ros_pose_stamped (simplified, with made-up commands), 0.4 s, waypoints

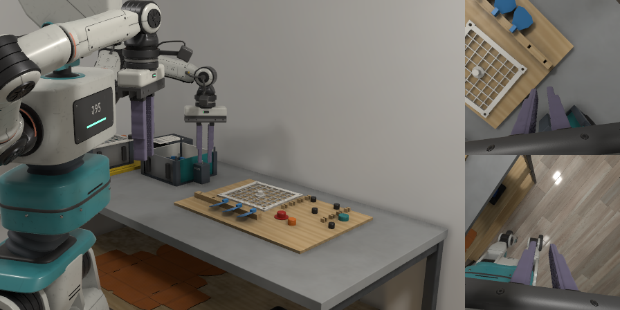R 329 -175 1189, 0 0 -100, 0 -100 0, 26. L 255 539 970, 1 -8 -100, -94 -35 2, 19. Base. Camera 761 -1284 1521, -21 94 -27, 97 23 2
right_pose: {position: {x: 0.3295, y: -0.1748, z: 1.1893}, orientation: {x: 1.000, y: -0.001, z: 0.000, w: 0.000}}
right_gripper: {position: 0.0259}
left_pose: {position: {x: 0.2553, y: 0.5390, z: 0.9699}, orientation: {x: 0.820, y: -0.571, z: 0.026, w: 0.029}}
left_gripper: {position: 0.0189}
base: {forward: 0.0000, left: 0.0000, turn_left: 0.000}

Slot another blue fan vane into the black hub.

right_pose: {position: {x: 0.3297, y: -0.1744, z: 1.1893}, orientation: {x: 1.000, y: -0.001, z: 0.000, w: 0.000}}
left_pose: {position: {x: 0.3241, y: 0.4536, z: 0.9457}, orientation: {x: 0.606, y: -0.779, z: 0.096, w: 0.129}}
left_gripper: {position: 0.0229}
base: {forward: -0.0003, left: 0.0000, turn_left: 0.000}
